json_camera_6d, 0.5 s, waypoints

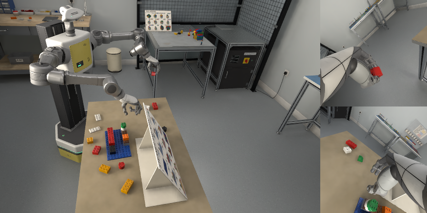R -174 36 1229, -7 80 60, 97 -8 23, 43, tips 14 21 134, 25 80 135, 6 80 135, -11 43 71. L -55 -284 1704, -7 80 60, -100 -4 -5, 25, tips 15 -29 133, 26 -70 135, 7 -70 135, -11 -47 60. Base. Camera 884, 7 -80 -59
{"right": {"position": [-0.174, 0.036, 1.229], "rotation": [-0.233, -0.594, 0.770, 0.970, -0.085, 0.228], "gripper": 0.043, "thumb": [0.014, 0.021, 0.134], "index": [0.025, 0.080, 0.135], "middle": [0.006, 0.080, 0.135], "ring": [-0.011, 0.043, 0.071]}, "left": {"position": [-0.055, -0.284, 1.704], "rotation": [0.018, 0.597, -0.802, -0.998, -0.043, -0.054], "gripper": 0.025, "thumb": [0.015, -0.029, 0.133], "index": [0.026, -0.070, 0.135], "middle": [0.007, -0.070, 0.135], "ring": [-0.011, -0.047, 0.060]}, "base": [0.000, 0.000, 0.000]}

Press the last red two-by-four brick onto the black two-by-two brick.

{"right": {"position": [-0.075, -0.044, 1.384], "rotation": [-0.224, -0.591, 0.775, 0.972, -0.078, 0.221], "gripper": 0.043, "thumb": [0.013, 0.021, 0.134], "index": [0.025, 0.080, 0.135], "middle": [0.006, 0.080, 0.135], "ring": [-0.011, 0.044, 0.070]}, "left": {"position": [-0.055, -0.284, 1.705], "rotation": [0.018, 0.597, -0.802, -0.998, -0.043, -0.054], "gripper": 0.010, "thumb": [0.009, -0.070, 0.115], "index": [0.023, -0.049, 0.127], "middle": [0.006, -0.052, 0.127], "ring": [-0.011, -0.046, 0.060]}, "base": [0.000, 0.000, 0.001]}
